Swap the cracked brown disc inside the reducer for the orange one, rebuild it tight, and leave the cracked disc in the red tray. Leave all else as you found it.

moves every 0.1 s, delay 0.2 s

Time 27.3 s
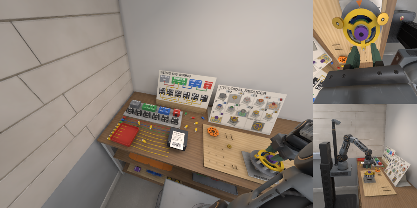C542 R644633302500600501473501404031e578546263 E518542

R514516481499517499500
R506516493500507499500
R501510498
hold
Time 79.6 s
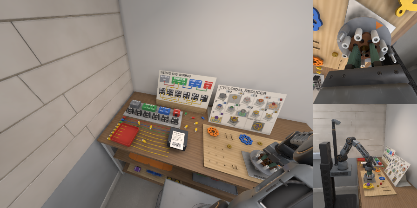C542 R649652305501600500535500406026e589553269 E518542

hold
R500490500
R500479501
R500472501
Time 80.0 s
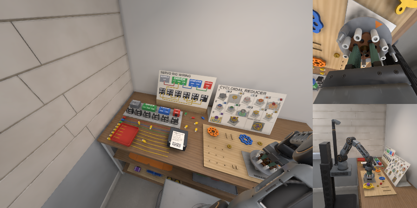C542 R648652305501600500532500405026e588552269 E518542

R501472501500499500540
R508480503500497501540
R515490506500495501540
R518500508500494500540
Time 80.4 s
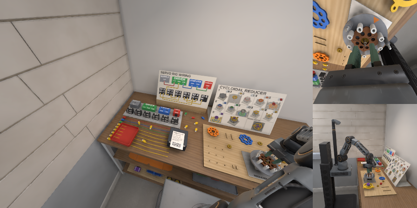C542 R649640305501600500533500406026e585550267 E518542

R517505508500494500540
R511513505500496500534
R505518502
R500513500
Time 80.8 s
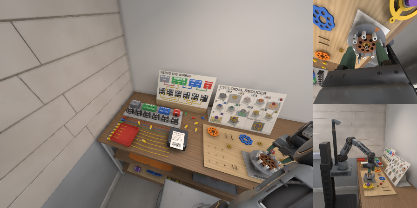C542 R656641308500600500540500409062e591554270 E518542

hold
hold
hold
R501507500
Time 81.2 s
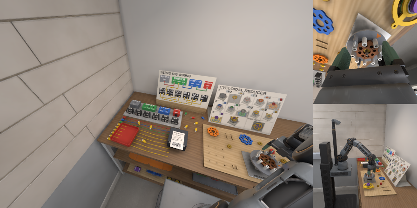C542 R656645308500600500541500409083e592555270 E518542

R502513500500501500500
R502516500
R501515500
R499514500
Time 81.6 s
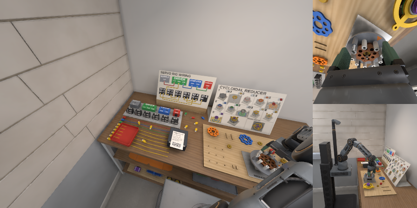C542 R657649308500600500540500408083e593556271 E518542

R499512500
R499507500
hold
hold
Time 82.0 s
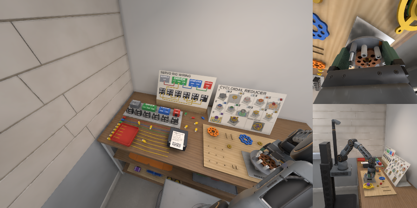C542 R657655308500600500540500408083e595558272 E518542

R500499500500500500497
hold
R500500500
hold
R500500500500500500497
hold
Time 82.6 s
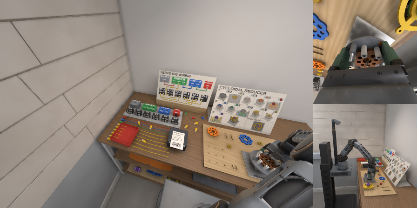C542 R657654308500600500540500408080e595558272 E518542

R500500500500500500497
hold
R500500500500500500497
hold
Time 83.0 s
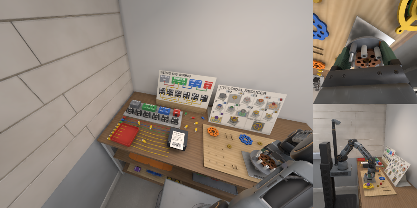C542 R657655308500600500540500408075e595558272 E518542

R500500500500500500497
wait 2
R500495500
R500490500
R500492500
R500497500
hold
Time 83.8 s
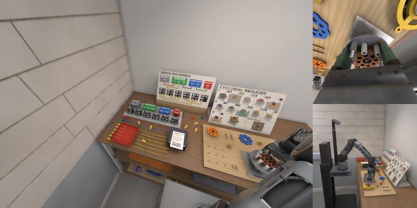C542 R657652308500600500540500408074e594558272 E518542

hold
R500490500
R500479500
R500473500
R499473500
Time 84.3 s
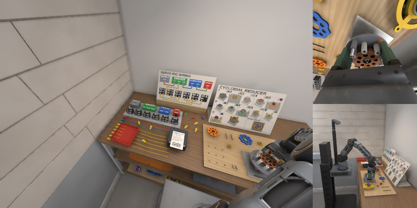C542 R657650308500600500540500408074e594557271 E518542

R492472502
R482472504
R465481508500501500500
R450492512500502500500
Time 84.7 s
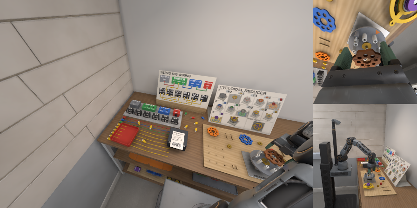C542 R654637309500600500540500408074e587551268 E518542

R442498514
R441500513499501501500
R441501513499502501500
R440501514500502500500
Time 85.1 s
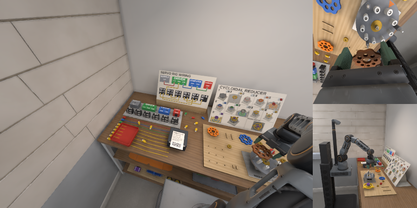C542 R636633313501600500539500408074e576546266 E518542

R440500514500502500500
R441500513
R441500514500501501500
R440500514500502501500
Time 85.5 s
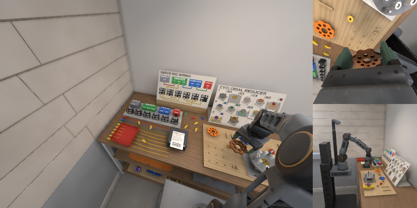C542 R608633320501600499536499407074e562541262 E518542

R440500514500502501500
R441500513500502501500
R441500514
R440500514500501501500
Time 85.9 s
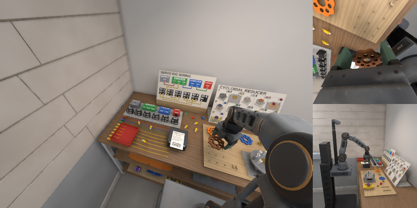C542 R582633326501600500533499406074e555539259 E518542

R440500514500502500500
R441500514
R441500515500501501500
R440501515500502501500
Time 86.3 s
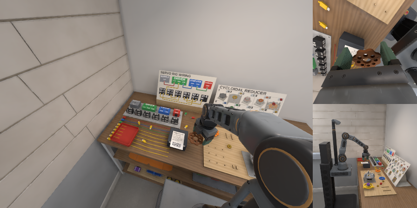C542 R557633332502600500531499405074e550540261 E518542

R440500514
R440500514500502501500
R441500515
R440501515500501501500
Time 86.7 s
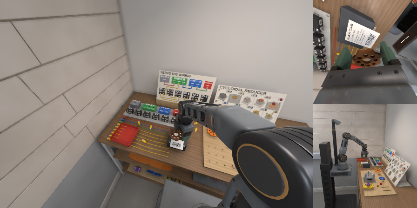C542 R531633338501600500529499404074e545542267 E518542

R440500515500502500500
R440500514
R440501514501501501500
R440501515501502501500
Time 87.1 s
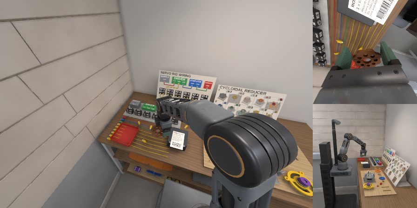C542 R509633344501600499527499404075e538545274 E518542

R440500515
R440501515500501501500
R440502514500501501500
R440506514500502500500
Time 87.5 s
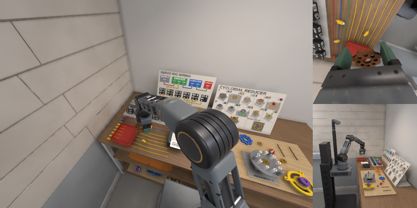C542 R481633351501600500524500403075e522555285 E518542

R444517514
R452530512500501501500
R466540508500501501500
R480543505
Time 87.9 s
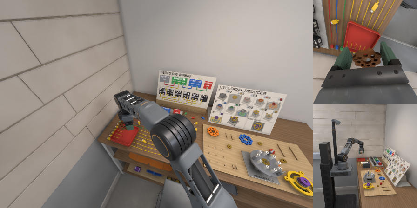C542 R457638357502600500522499403075e508573294 E518542

R491536503
R497525502
R500513501
hold
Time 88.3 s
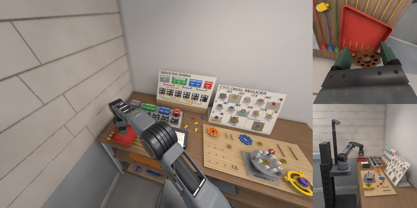C542 R449654358501600499522499402075e503582297 E518542

hold
hold
R500512501
R501524503
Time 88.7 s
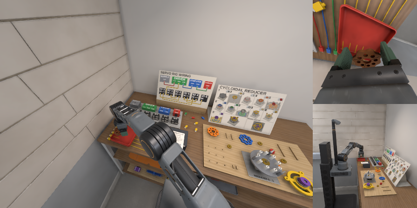C542 R449656359501600500522499402075e502583298 E518542

R501533503500499500500
R501533503
R501527501
R500518501
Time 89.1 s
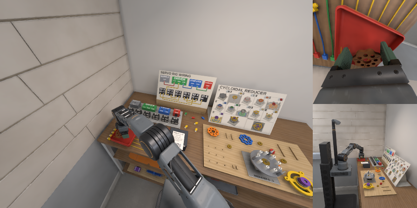C542 R449666359501600499523499403075e501587299 E518542

R500508500
R500503500
hold
hold
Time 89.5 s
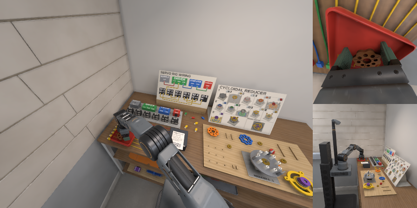C542 R449673360500600500523500403075e500591301 E518542

R500500500500500500500
hold
hold
hold
R500500500500500500508
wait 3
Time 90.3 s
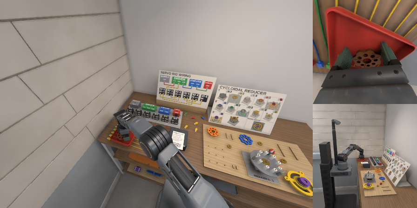C542 R449673360500600500523500403075e501591300 E518542

hold
hold
R500496500
R501488499
R501477499
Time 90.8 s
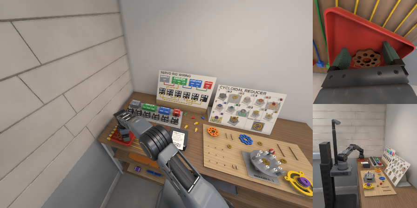C542 R449673360500600500523500403083e501591300 E518542

R500465499
R501455500
R505447500
R514446500499501499504
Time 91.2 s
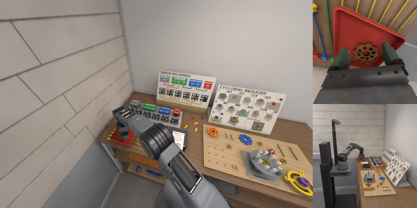C542 R449661360500600501523500403083e503584298 E518542

R527450500499503499500
R539460500500504500500
R550473501500504500500
R557485500500505500500
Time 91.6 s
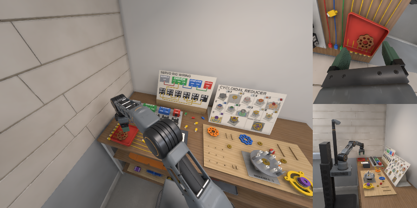C542 R457639360501600500520500402086e511570294 E518542

R560494500500506500500
R560498500500506500500
R560501501499505499500
R560501501499505499500
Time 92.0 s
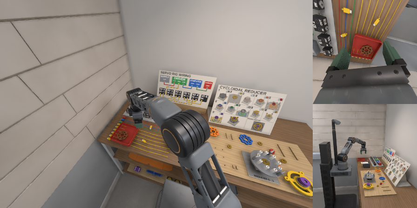C542 R482633360500600501512501401087e524557289 E518542

R560500500500506499500
R561500500500506500500
R560500500500505500500
R560500501500505499500
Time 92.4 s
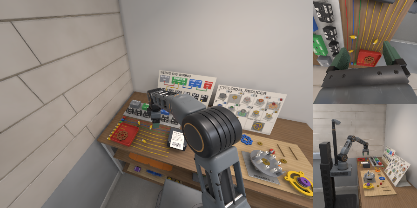C542 R507633359500600500504500400087e536551285 E518542

R560500500500506499500
R560501501500506500500
R560500501500505500500
R560500501500505499500
